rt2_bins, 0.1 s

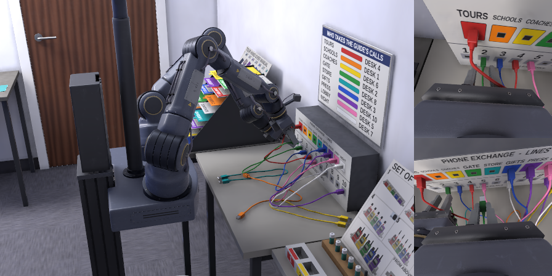R 566 35 169, 49 -1 -87, 0 -100 1, 14. L 609 168 93, 75 0 -66, 0 -100 1, 28. Base. Camera -92 -1559 938, 18 90 -40, 98 -21 -3

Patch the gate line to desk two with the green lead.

0 137 132 127 128 128 127 255 116 128 139 128 128 128 191 128 128 128
